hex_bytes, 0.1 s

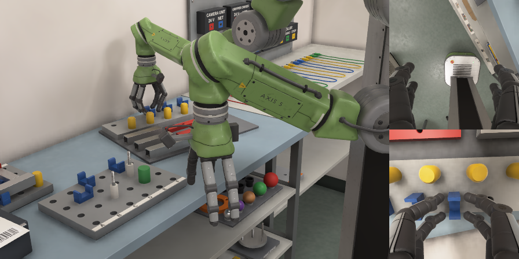R -160 555 1559, 0 100 0, -80 0 -61, 31, tips 18 -23 147, 18 24 146, -18 24 146, -18 -23 146. L 22 452 794, 0 100 0, -26 0 96, 126, tips 18 74 147, 18 -74 147, -18 -74 147, -18 74 147. Base. Camera 606, -1 38 93, 100 2 0

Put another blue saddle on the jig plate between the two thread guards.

800800800800800800D36800800800800800800800800800800800800800800800800800800000800800800800800800800800800800800800800800800
